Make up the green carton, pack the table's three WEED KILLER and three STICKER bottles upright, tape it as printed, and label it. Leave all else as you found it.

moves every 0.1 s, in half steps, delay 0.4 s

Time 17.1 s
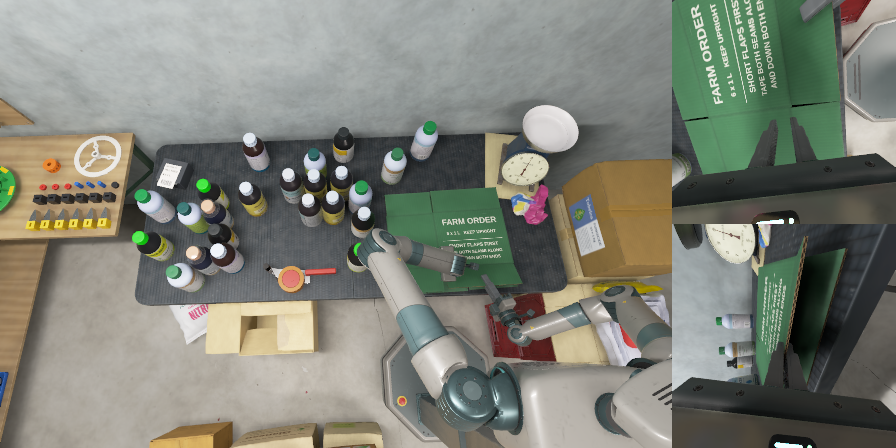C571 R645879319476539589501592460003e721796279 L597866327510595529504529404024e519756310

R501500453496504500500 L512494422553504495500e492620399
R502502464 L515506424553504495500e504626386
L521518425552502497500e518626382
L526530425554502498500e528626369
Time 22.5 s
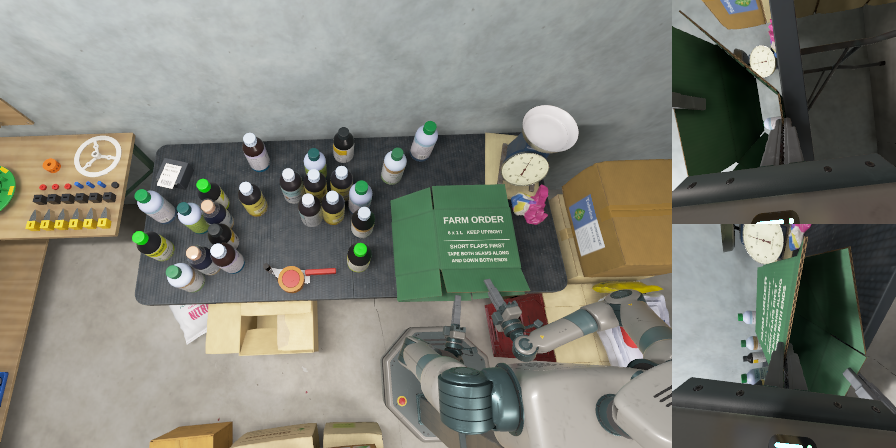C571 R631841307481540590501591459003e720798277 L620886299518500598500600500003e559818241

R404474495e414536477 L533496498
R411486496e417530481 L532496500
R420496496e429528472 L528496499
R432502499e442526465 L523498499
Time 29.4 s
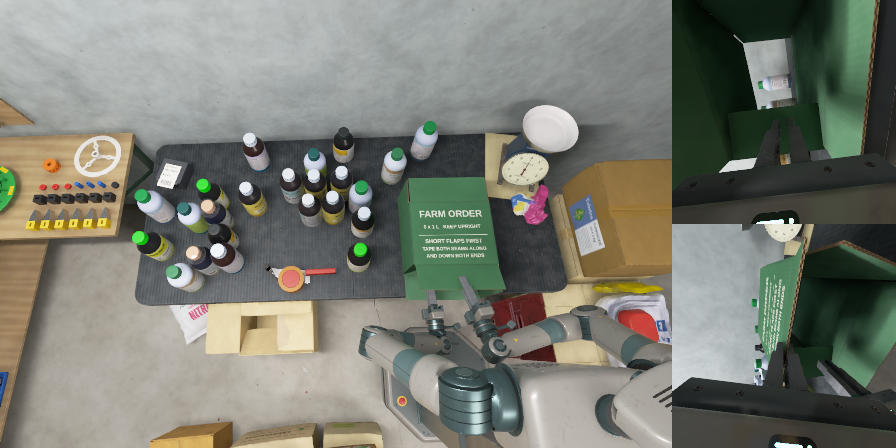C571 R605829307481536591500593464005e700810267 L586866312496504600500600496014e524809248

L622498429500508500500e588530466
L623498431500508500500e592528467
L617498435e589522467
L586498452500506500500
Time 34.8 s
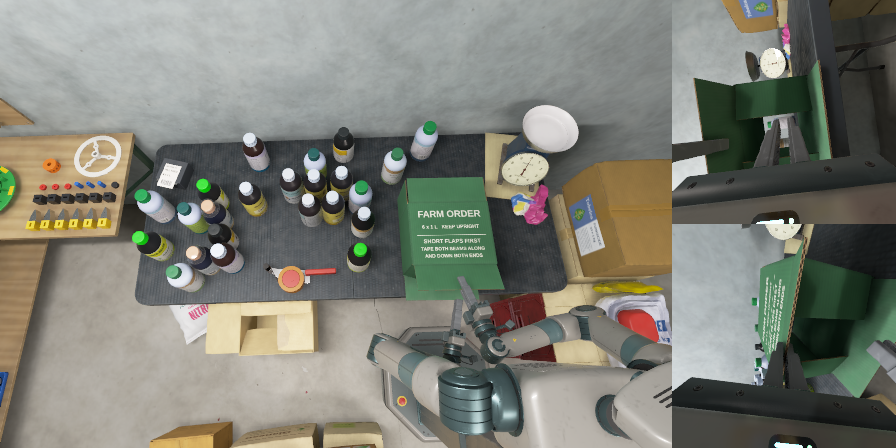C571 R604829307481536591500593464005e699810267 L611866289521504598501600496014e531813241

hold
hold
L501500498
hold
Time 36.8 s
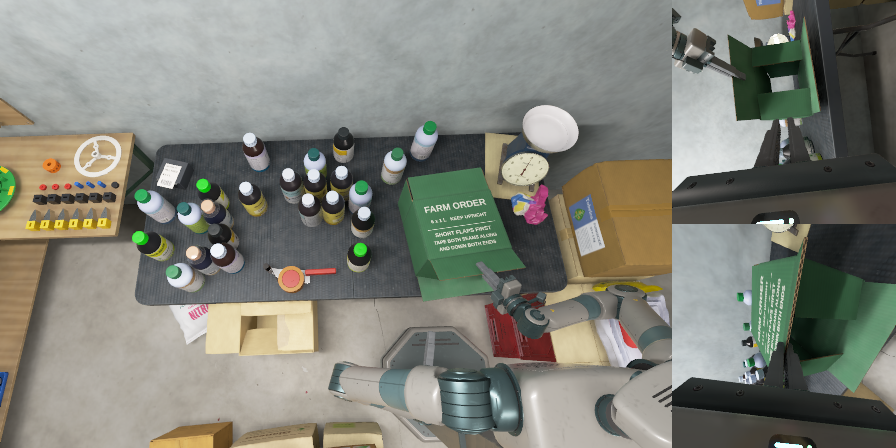C571 R621816322468557575510581442003e727788286 L574848260520505598500600495014e494796222

R547368538465496492500 L422482493458492488540
R542360512464496491500 L450490504452490487540
R533358491459496491500 L466496508451490489533
R515370474454498488500 L469498515450490488500
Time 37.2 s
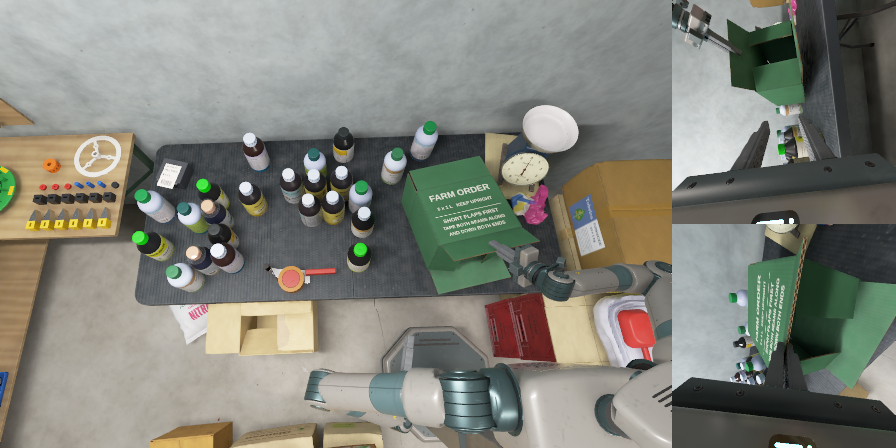C571 R629803337466570563516570430003e737767299 L553842256519510598502599490070e478780218

R492388466451502489500 L468498521450492488500
R464414471455514491500 L461494533451492486500
R441438483462526495500e398434571 L454490545451492486500
R427460496471538498500e395434565 L442484566451492486500
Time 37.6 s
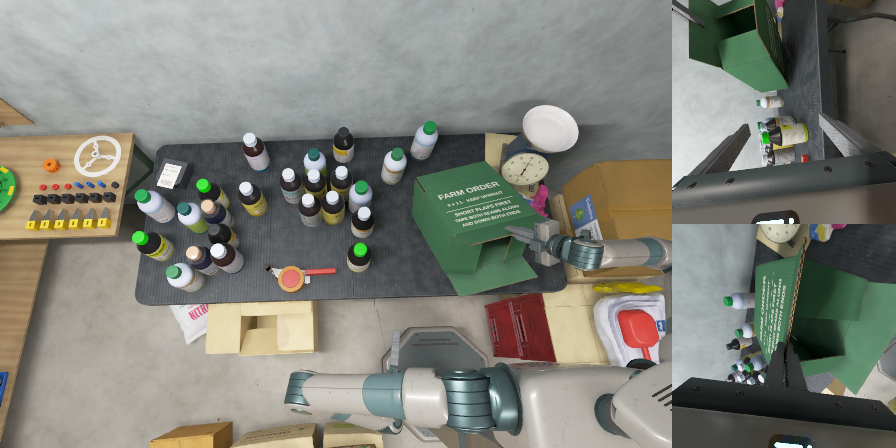C571 R636782340469582547521554419003e738746310 L544840257516533593509593465128e469766219

R422474504480544498500e400442556 L435478583454492488500
R426484509488548500500e406446546 L432466602460494489500
R433490509495550502500e408442538 L436456611466494490500
R436494508496552503500e418440532 L441446618473494492500
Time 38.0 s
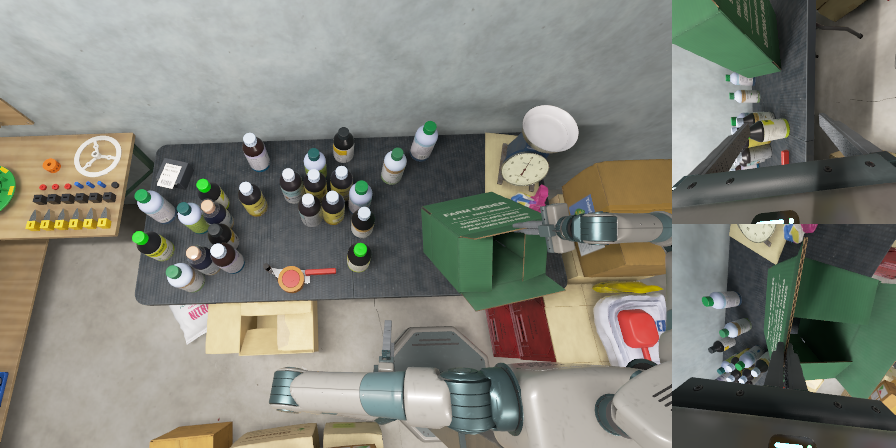C571 R630769336476593528516532407003e724734321 L538840263515555582517580443128e461749222

R442496506499552502500e418432528 L449438620477496492500
R444496505499550502500e418444523 L462428614481496494500
R447496505499548502500e419450519 L472420608483496493500
R447496505499546502500e421450515 L483414600485496494500
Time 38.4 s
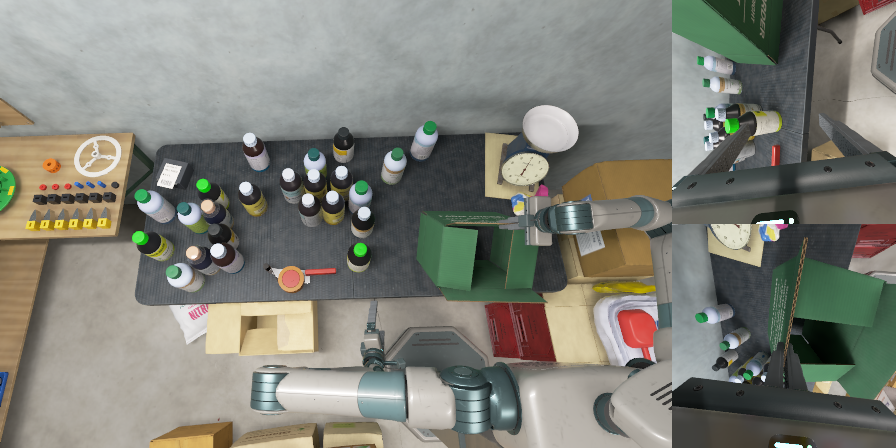C571 R619767338484595527491526404003e709725328 L527836278516571569524565427128e455727223

R449494506499546502500e420456512 L487410596487498495500
R447496505501546503500e417456509 L497402592487498495500e501480503
R446496506502548501500e412450506 L506392588486498497500e499492513
R442498506502550501500e407458503 L519382581484498496500e499496513
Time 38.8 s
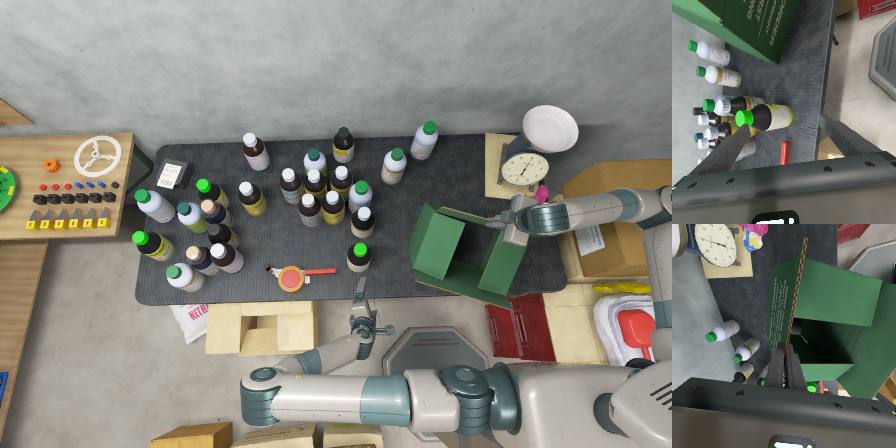C571 R610767339491595529465525410003e697717331 L520826296517578561527555421128e454717220

R438496509502552501500e400464499 L529374576484498496500e501500519
R432500508502552501500e396464494 L536370566484498496500
R426504509501550503500e391466490 L545368559482498495500
R422510509501548503500e389478486 L554366551482498495500
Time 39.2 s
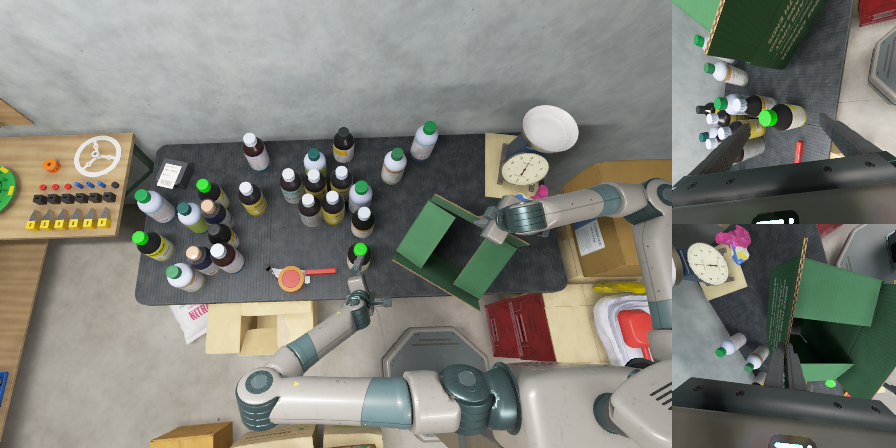C571 R601767341499595531443524421003e684709332 L519811311517582555529549418128e454715222

R419514510501546503500 L561364543481498494500e514526595
R437514515500540504500 L565364539479496493500e518526611
R475510525496532511500 L571366537476496494500e527520632
R525504537492524518500 L574370535473496492500
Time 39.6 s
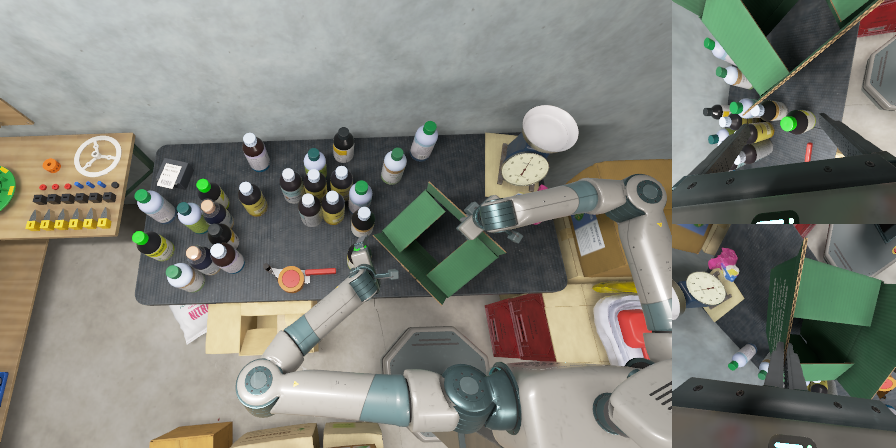C571 R590768342508595530424525440003e668704331 L523791322519586548532541415128e455716230

R578502548490514526500 L582372530468496491500
R614500555488508530500 L588382506462494490500
R631500557488502530500 L595400466456494489500
R634502555488502530500 L584424439459494491500
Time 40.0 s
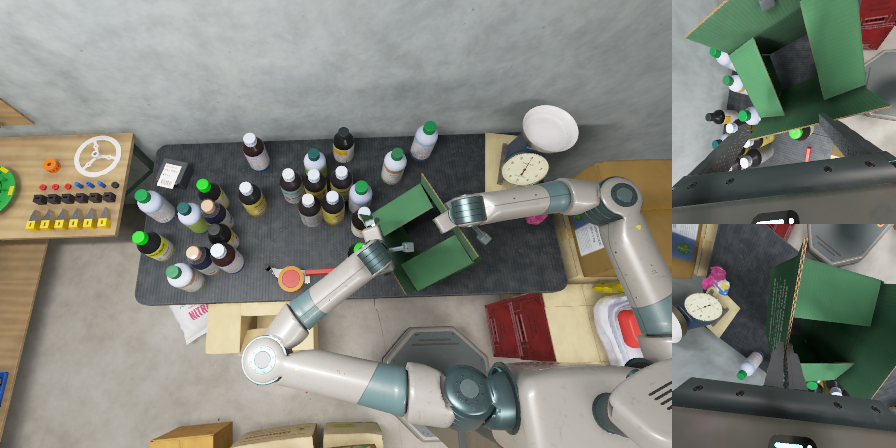C571 R581770345512596526412522457003e660705330 L532771329521590538535530411128e458719248

R634504552488500530500 L555454443472496493500
R632508551488502530500 L541480472
R631514553488502530500 L557504513
R633522554488502530500 L585518545
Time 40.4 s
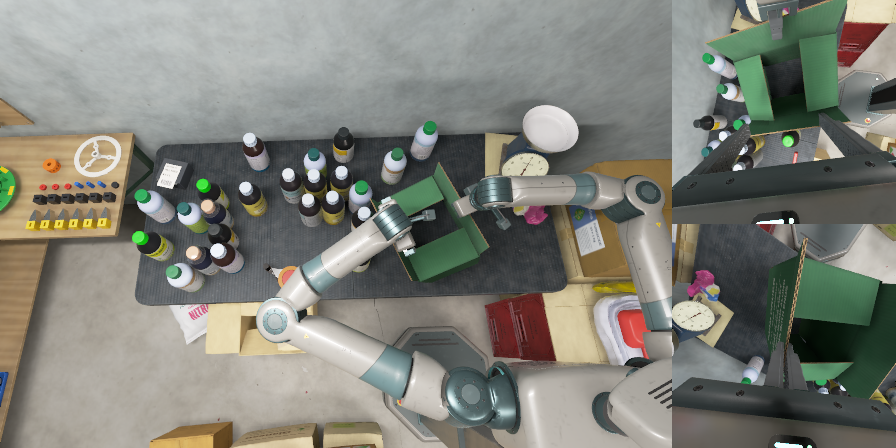C571 R597771354498598519408506460003e686711332 L546754330525595520539509408128e465717269

R635528557488502530500 L610526566
R633532556489502528500 L620528572
R620534549490502526500 L620526572e591514608
R602530539492502523500 L618526568
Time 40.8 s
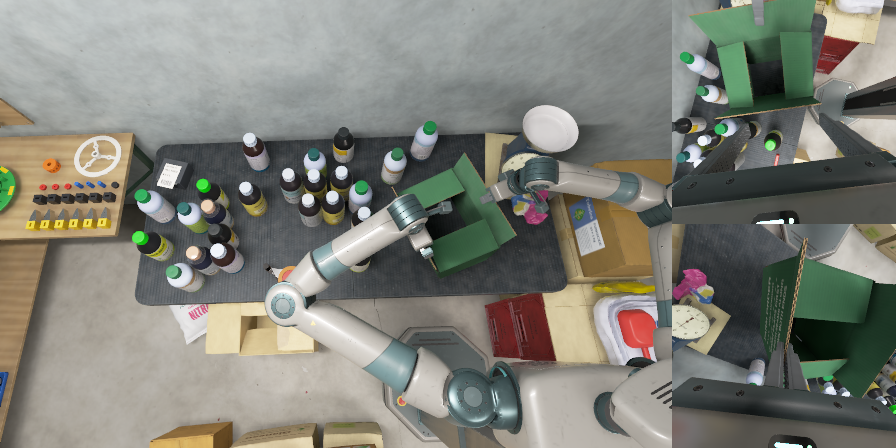C571 R616772362483598513409489461003e712719328 L553751326527595512540500408128e470717277

R585528532493500521500 L615526569
R577528530492500518500 L615528569
R574528528492500518500 L616528572
R563524526493502517500 L618528573
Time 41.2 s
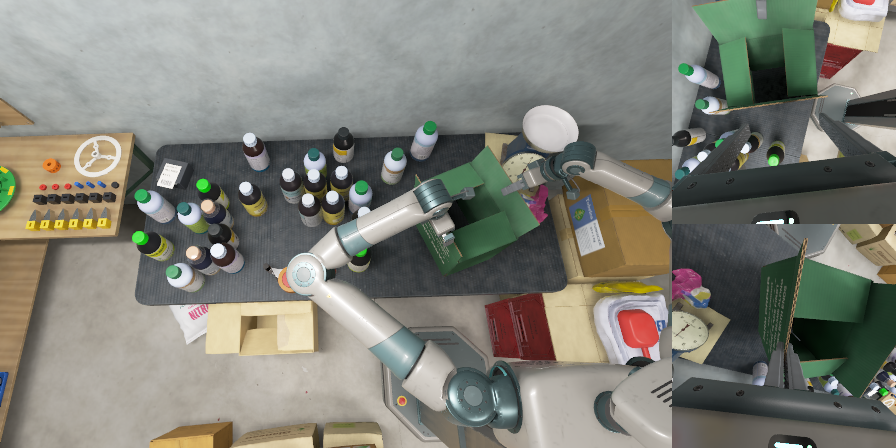C571 R636778371469595507411473462003e729726320 L571755338527596511540499408128e484720295

R544516515 L618528573
L602524559
L568514538
R497496496499500502500
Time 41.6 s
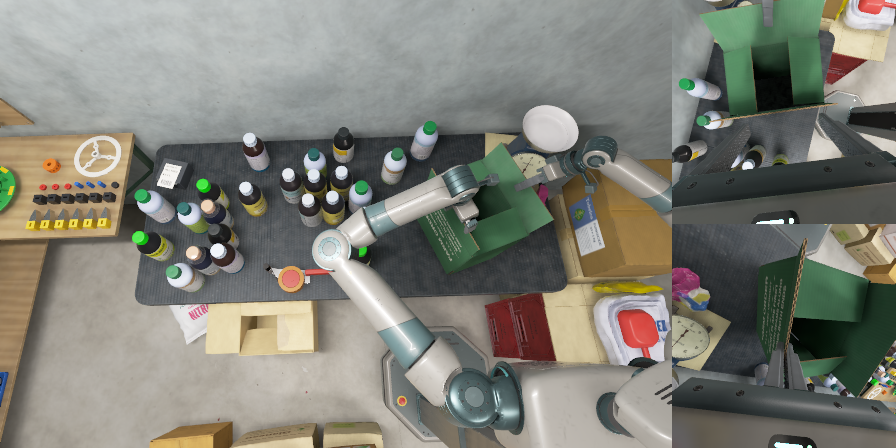C571 R648783376460591503415463463003e737731315 L588760349527596511540499408128e500722308

R496496495 L509500505
hold
hold
hold
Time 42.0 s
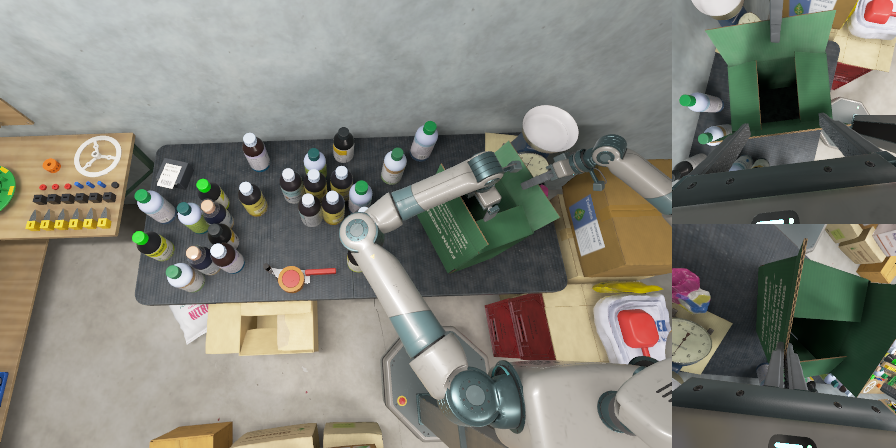C571 R653784378456590502416460464003e739732313 L604763358527596511540499408128e512724315

R494496494503498490500 L505542503
R486494492511498476500 L510588506
R479492488516500463500 L514630508
R476492489518500460500 L515642511500498500500
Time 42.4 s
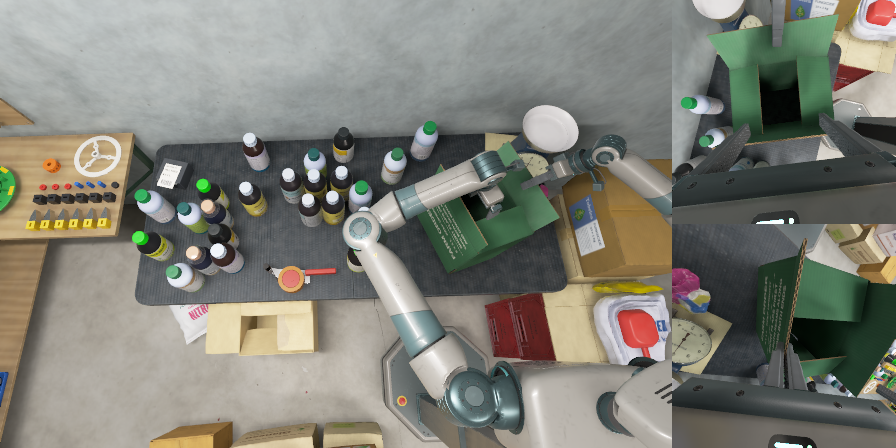C571 R652784378457590502415460464003e739732313 L604764358527596512540500408128e512724316

R483494490512500470500 L513626510
R490496494507498483500 L512604507
R497496496 L512578502
L511562501
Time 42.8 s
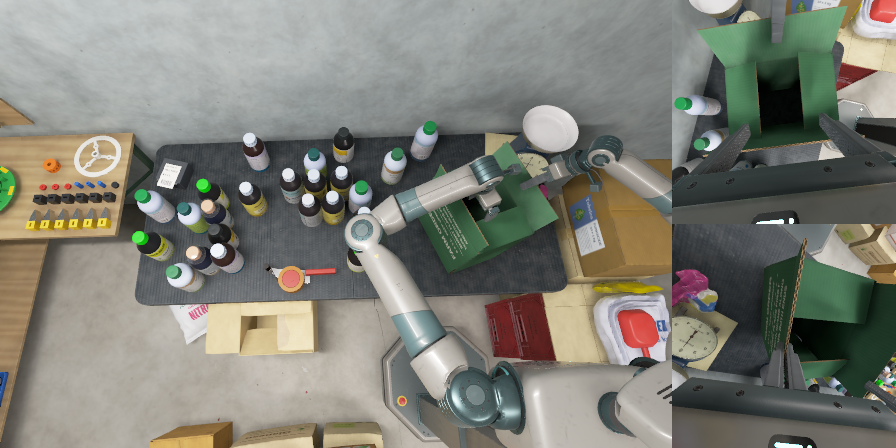C571 R650784377468594507411473463003e735728317 L606776360527596511540500408128e513733315

L509554500
R498498495502498497500 L504552500
R492498493505498487500 L503542499
R487498490511498476500 L498528499
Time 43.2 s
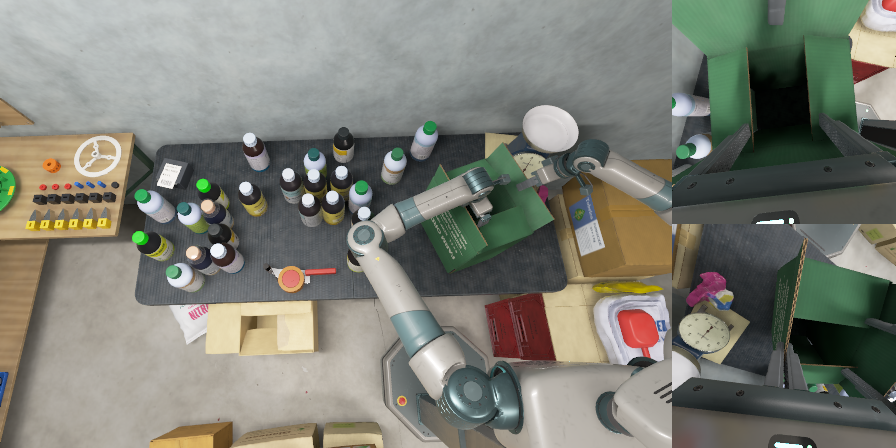C571 R649783377478597511409483461003e732726318 L608792361527596512541500409127e515741313

R481498489513498468500
R479500488515496465500
R479500488516496463500
R479502488517496461500
